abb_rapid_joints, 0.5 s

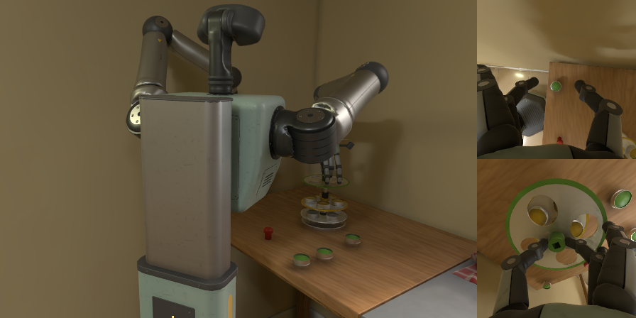R joints 116 18 -123 77 -71 29 -64, 626 -160 196, 0 0 -100, -86 -51 0, 23, tips 0 -21 145, 23 78 145, 0 20 146, -23 79 145. L joints 148 21 -138 122 -73 18 -40, 498 277 299, 24 44 -87, 87 -49 0, 59, tips 0 40 145, 23 -101 131, 0 -38 147, -23 -102 129. Torso joints 719. Base. Camera -836 -468 582, 88 41 -22, 42 -91 1
T_ROB_R: MoveAbsJ [115.5,18.5,-123.3,77.0,-71.1,28.6,-64.3], vmax, fine, tool0;
T_ROB_R: g_MoveTo 23.2;
T_ROB_R: Set_thumb [0.0,-21.1,144.5];
T_ROB_R: Set_index [23.0,77.8,144.7];
T_ROB_R: Set_middle [0.0,19.8,146.0];
T_ROB_R: Set_ring [-23.0,78.5,145.1];
T_ROB_L: MoveAbsJ [148.4,21.5,-138.0,122.4,-73.1,18.0,-40.1], vmax, fine, tool0;
T_ROB_L: g_MoveTo 59.4;
T_ROB_L: Set_thumb [0.0,39.6,144.8];
T_ROB_L: Set_index [23.0,-100.6,131.0];
T_ROB_L: Set_middle [0.0,-37.5,146.8];
T_ROB_L: Set_ring [-23.0,-102.5,129.0];
Set_torso [718.7];
Set_base [0.0,0.0,0.0];

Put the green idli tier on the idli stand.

T_ROB_R: MoveAbsJ [113.1,18.7,-123.5,77.3,-69.4,26.4,-63.6], vmax, fine, tool0;
T_ROB_R: g_MoveTo 8.7;
T_ROB_R: Set_thumb [0.0,-8.1,140.5];
T_ROB_R: Set_index [23.0,78.6,144.6];
T_ROB_R: Set_middle [0.0,0.3,138.6];
T_ROB_R: Set_ring [-23.0,78.4,145.2];
T_ROB_L: g_MoveTo 59.7;
T_ROB_L: Set_thumb [0.0,39.6,145.6];
T_ROB_L: Set_index [23.0,-103.6,128.0];
T_ROB_L: Set_middle [0.0,-37.9,146.8];
T_ROB_L: Set_ring [-23.0,-102.1,129.4];
Set_base [0.0,-0.1,0.0];
